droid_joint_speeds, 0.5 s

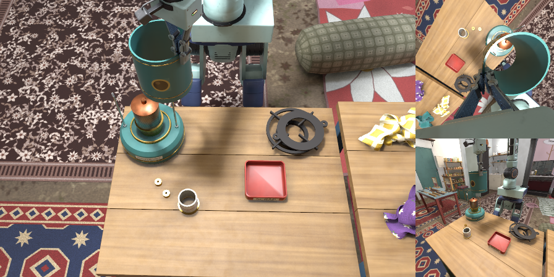R joints 24 -1 9 105 0 76 18, 396 -96 450, 0 -1 -100, -54 -84 1, 2. Torso joints 388. Base. Camera 1042 11 1134, -51 -4 -86, -4 100 -3

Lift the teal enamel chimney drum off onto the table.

[-0.30, -0.07, 0.30, 0.27, 0.02, -0.19, 0.60, 1.00, 0.000, 0.000, 0.000, 0.000]
